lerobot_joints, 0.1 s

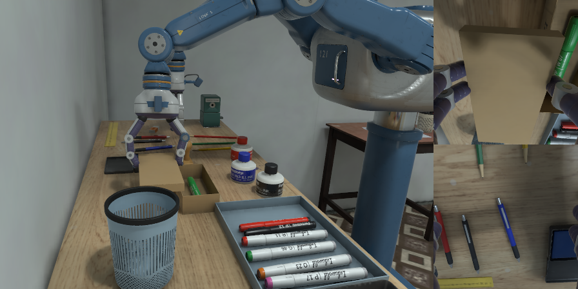R joints 129 -17 75 12 -53 -82, 623 -98 95, 0 -1 -100, 3 100 -1, 126, tips 0 -75 146, 12 74 147, -12 74 147. L joints 115 -6 51 -11 -62 10, 700 215 83, 3 21 -98, -100 1 -3, 74, tips 0 48 146, 12 -43 146, -12 -43 147. Torso joints 671. Camera 749 893 330, -25 -92 -30, -97 25 4
{"right_j1.pos": 129.2, "right_j2.pos": -17.4, "right_j3.pos": 74.6, "right_j4.pos": 12.3, "right_j5.pos": -52.7, "right_j6.pos": -82.2, "right_grip.pos": 100, "right_thumb_x.pos": 0.0, "right_thumb_y.pos": -74.9, "right_thumb_z.pos": 145.6, "right_index_x.pos": 11.5, "right_index_y.pos": 73.7, "right_index_z.pos": 146.7, "right_middle_x.pos": -11.5, "right_middle_y.pos": 73.7, "right_middle_z.pos": 146.7, "left_j1.pos": 114.6, "left_j2.pos": -6.2, "left_j3.pos": 50.8, "left_j4.pos": -11.0, "left_j5.pos": -62.4, "left_j6.pos": 10.2, "left_grip.pos": 59, "left_thumb_x.pos": 0.0, "left_thumb_y.pos": 48.1, "left_thumb_z.pos": 145.7, "left_index_x.pos": 11.5, "left_index_y.pos": -43.0, "left_index_z.pos": 146.4, "left_middle_x.pos": -11.5, "left_middle_y.pos": -43.1, "left_middle_z.pos": 146.8, "t1.pos": 670.7}

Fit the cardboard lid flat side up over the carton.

{"right_j1.pos": 129.3, "right_j2.pos": -17.4, "right_j3.pos": 74.8, "right_j4.pos": 12.4, "right_j5.pos": -52.6, "right_j6.pos": -82.3, "right_grip.pos": 100, "right_thumb_x.pos": 0.0, "right_thumb_y.pos": -74.9, "right_thumb_z.pos": 145.6, "right_index_x.pos": 11.5, "right_index_y.pos": 73.6, "right_index_z.pos": 146.8, "right_middle_x.pos": -11.5, "right_middle_y.pos": 73.6, "right_middle_z.pos": 146.8, "left_j1.pos": 116.6, "left_j2.pos": -6.3, "left_j3.pos": 53.8, "left_j4.pos": -8.7, "left_j5.pos": -63.6, "left_j6.pos": 8.9, "left_grip.pos": 47, "left_thumb_x.pos": 0.0, "left_thumb_y.pos": 31.1, "left_thumb_z.pos": 144.7, "left_index_x.pos": 11.5, "left_index_y.pos": -29.5, "left_index_z.pos": 145.5, "left_middle_x.pos": -11.5, "left_middle_y.pos": -30.6, "left_middle_z.pos": 145.8, "t1.pos": 670.7}
